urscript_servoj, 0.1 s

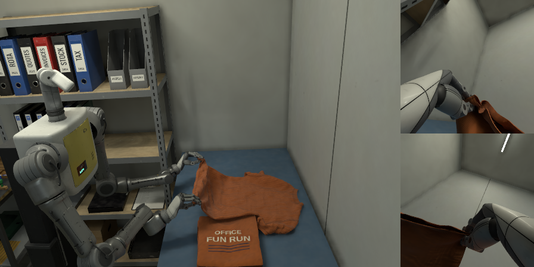R joints 23 11 -72 93 85 56 -71, 552 143 181, 88 41 -25, 22 10 97, 0, tips 17 41 135, 26 54 136, 6 53 136, -11 52 132. L joints -7 4 23 91 25 24 29, 528 562 180, 99 10 -11, -1 -72 -70, 0, tips 17 -42 134, 27 -54 136, 7 -51 135, -11 -52 132. Torso joints 863. Base. Camera 767 -1128 1077, -13 91 -40, 99 11 -7
servoj([0.4007, 0.2003, -1.2584, 1.6229, 1.4901, 0.9842, -1.2363]) # right
rq_move(255) # right
set_thumb([0.017, 0.041, 0.135]) # right
set_index([0.026, 0.054, 0.136]) # right
set_middle([0.006, 0.053, 0.136]) # right
set_ring([-0.011, 0.052, 0.132]) # right
servoj([-0.1210, 0.0736, 0.3961, 1.5873, 0.4368, 0.4223, 0.5054]) # left
rq_move(255) # left
set_thumb([0.017, -0.042, 0.134]) # left
set_index([0.027, -0.054, 0.136]) # left
set_middle([0.007, -0.051, 0.135]) # left
set_ring([-0.011, -0.052, 0.132]) # left
set_torso([0.863])
set_base([0.000, 0.000, 0.0000])

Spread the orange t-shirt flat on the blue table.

servoj([0.3580, 0.1977, -1.2875, 1.6128, 1.4598, 1.0021, -1.2276]) # right
set_thumb([0.023, 0.084, 0.112]) # right
set_index([0.018, 0.030, 0.124]) # right
set_middle([0.005, 0.039, 0.129]) # right
servoj([-0.1669, 0.0690, 0.3817, 1.5735, 0.4342, 0.4552, 0.5139]) # left
set_thumb([0.023, -0.082, 0.112]) # left
set_index([0.018, -0.030, 0.123]) # left
set_middle([0.005, -0.040, 0.128]) # left
set_base([0.000, 0.000, -0.0001])
